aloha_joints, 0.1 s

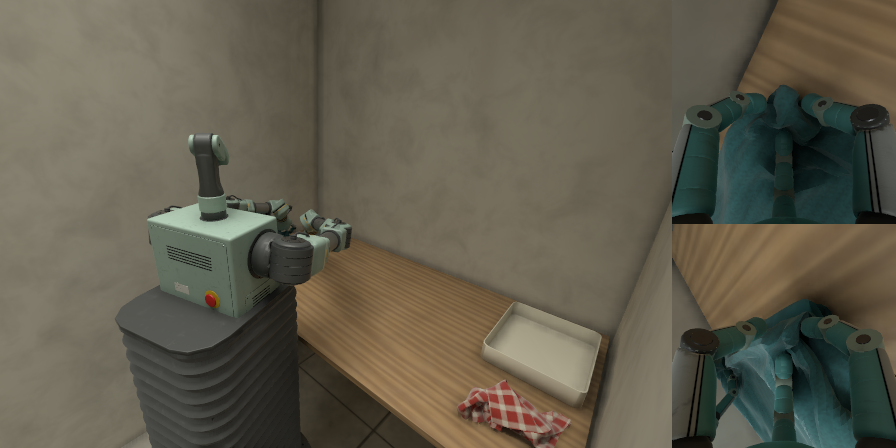R joints 78 -2 -90 53 -140 60 46, 713 106 879, 56 27 -78, -82 3 -58, 37, tips 0 -27 147, 23 13 147, -23 13 147. L joints 82 22 -97 42 -140 63 -38, 790 325 879, 56 28 -78, 53 -84 8, 39, tips 0 27 147, 23 -13 147, -24 -14 146. Torso joints 355. Base. Camera -518 -599 1531, 84 40 -36, 43 -90 2
[1.425, 0.382, -1.684, 0.735, -2.438, 1.104, -0.662, 0.27, 0.000, 0.027, 0.147, 0.023, -0.013, 0.147, -0.024, -0.014, 0.146, 1.364, -0.039, -1.568, 0.932, -2.444, 1.042, 0.810, 0.26, 0.000, -0.027, 0.147, 0.023, 0.013, 0.147, -0.023, 0.013, 0.147, 0.355, 0.000, 0.000, 0.000]

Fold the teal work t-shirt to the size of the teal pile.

[1.426, 0.381, -1.684, 0.734, -2.437, 1.104, -0.662, 0.32, 0.000, 0.029, 0.147, 0.025, -0.014, 0.147, -0.030, -0.017, 0.147, 1.365, -0.038, -1.568, 0.935, -2.445, 1.044, 0.812, 0.30, 0.000, -0.029, 0.147, 0.025, 0.014, 0.147, -0.026, 0.015, 0.147, 0.355, 0.000, 0.000, 0.000]
